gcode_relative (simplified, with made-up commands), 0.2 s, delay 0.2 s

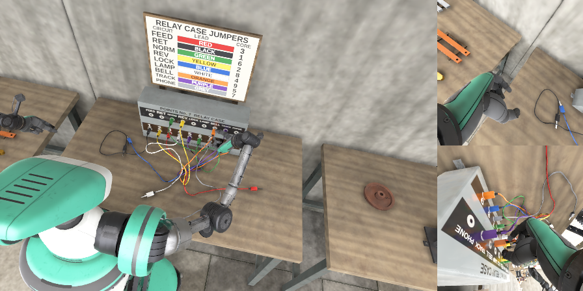R 599 -325 1049, 63 75 -19, -38 9 -92, 13, tips 15 27 125, 15 66 126, 7 44 74, -10 41 64, -22 39 59. L 464 393 1022, 24 -70 -67, -58 -66 48, 27, tips 15 -17 125, 16 -76 125, 6 -43 74, -10 -40 66, -21 -39 60. Base. Camera -199 -377 2055, 60 3 -80, 18 -98 11

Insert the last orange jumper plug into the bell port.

T1 G91 G1 X11.4 Y-0.1 Z2.3 A0.0 B0.0 C0.0 S0.3
T1 M100 (ring) 0.0 -1.1 0.9
